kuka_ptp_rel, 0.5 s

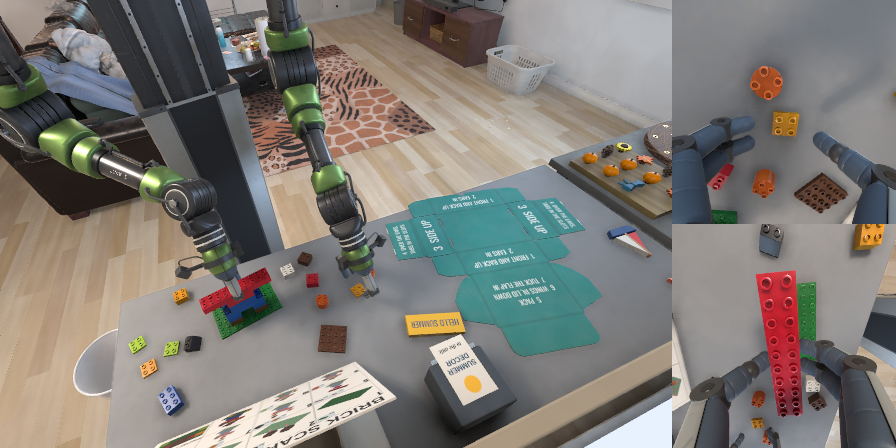R joints -35 -25 101 -32 -47 -127, 309 -109 120, -1 0 -100, -100 3 1, 26, tips 0 -21 144, 12 22 146, -12 22 146. L joints -14 -9 72 -20 -26 -152, 414 156 34, 0 1 -100, 100 -1 0, 60, tips 0 39 138, 12 -38 139, -12 -38 139. Torso joints 838. Base. Camera 783 -97 735, -60 33 -73, 54 84 -6

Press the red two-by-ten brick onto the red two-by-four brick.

R: PTP_REL {A1 -0.15, A2 -0.36, A3 1.45, A4 0.40, A5 -0.98, A6 -0.58}
R: GRIP(31.8)
R: SET_thumb({thumb_x 0.0, thumb_y -22.4, thumb_z 7.2})
R: SET_index({index_x 0.0, index_y 21.0, index_z 5.5})
R: SET_middle({middle_x 0.0, middle_y 20.6, middle_z 5.5})
L: PTP_REL {A1 -0.01, A2 -0.04, A3 -0.01, A4 -0.08, A5 0.08, A6 0.09}
L: GRIP(59.8)
